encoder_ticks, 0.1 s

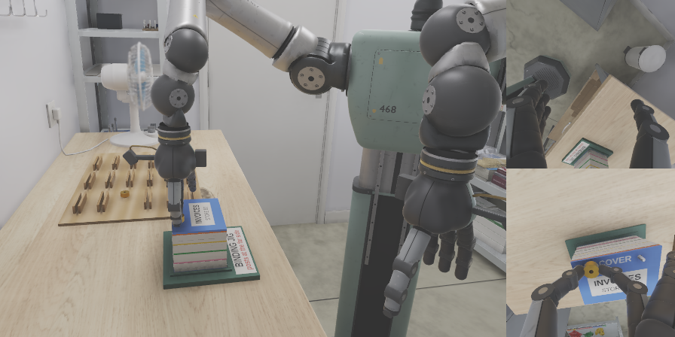R joints -26 127 10 116 -57 21 -68, 443 -429 127, 0 1 -100, -93 -37 0, 18, tips 0 -18 145, 23 104 128, 0 18 146, -23 104 128. L joints 118 1 -120 75 -68 34 -48, 592 -1 177, 1 -1 -100, 86 -51 2, 126, tips 0 73 145, 23 -71 147, 0 -71 147, -23 -71 147. Torso joints 775. Base. Camera 1077 -92 485, -90 -27 -34, -29 96 3
1755,3491,2159,3363,1405,2283,1276,18,0,-18,145,23,104,128,0,18,146,-23,104,128,3394,2062,684,2901,1272,2434,1505,126,0,73,145,23,-71,147,0,-71,147,-23,-71,147,775,0,0,2048

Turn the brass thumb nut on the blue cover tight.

1747,3462,2191,3365,1366,2269,1603,4,0,-3,139,23,104,128,0,6,141,-23,104,128,3394,2063,684,2902,1272,2433,1506,126,0,73,145,23,-71,147,0,-70,147,-23,-71,147,775,0,0,2048
